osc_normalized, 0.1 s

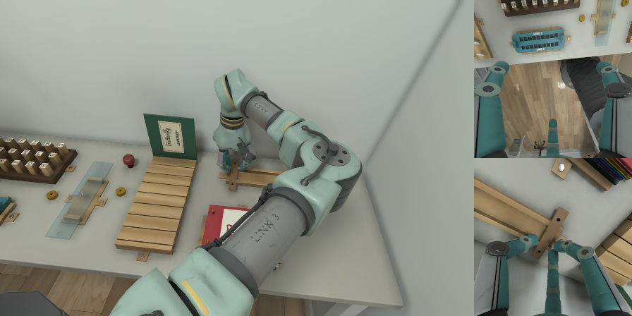R 493 -491 51, 0 0 -100, 41 91 0, 21, tips 0 -35 147, 9 5 147, -8 5 147. L 484 165 328, 0 0 -100, 0 -100 0, 142, tips 0 82 147, 71 -41 147, -71 -41 147. Base. Camera 13 -316 595, 65 -26 -71, -32 -94 5

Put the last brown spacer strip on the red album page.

[-0.001, 0.005, -0.024, 0.000, 0.000, 0.000, 0.71, 0.000, 0.000, 0.000, 0.000, 0.000, 0.000, 0.000, 0.000, 0.000, 0.000, 0.000, 0.000, 0.000, 0.000, 0.000, -1.00, 0.000, 0.000, 0.000, 0.000, 0.000, 0.000, 0.000, 0.000, 0.000, 0.000, 0.000, 0.000]
